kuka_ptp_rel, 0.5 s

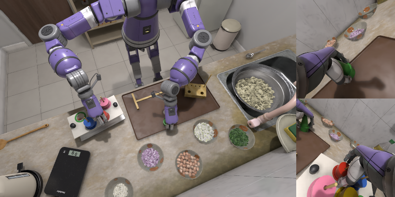R joints 59 81 -43 105 72 -53 17, 487 -399 133, 3 -2 -100, 99 12 3, 60, tips 15 9 124, 23 84 125, 6 84 125, -10 40 66. L joints 93 4 -93 62 -134 58 -119, 607 -83 32, 0 0 -100, -98 19 0, 34, tips 15 -22 124, 24 -70 125, 6 -70 125, -10 -42 56. Torso joints 493. Base. Camera 814 -256 855, -42 13 -90, 34 94 -2

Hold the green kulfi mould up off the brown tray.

R: PTP_REL {A1 5.75, A2 0.42, A3 0.05, A4 0.86, A5 2.61, A6 -5.37, A7 -0.51}
R: GRIP(60.5)
L: PTP_REL {A1 2.97, A2 2.41, A3 2.66, A4 4.50, A5 3.65, A6 4.57, A7 1.85}
L: GRIP(18.7)
L: SET_thumb({thumb_x 0.4, thumb_y -2.2, thumb_z -1.0})
L: SET_index({index_x 0.1, index_y 0.9, index_z -0.2})
L: SET_middle({middle_x 0.3, middle_y 1.1, middle_z -0.6})
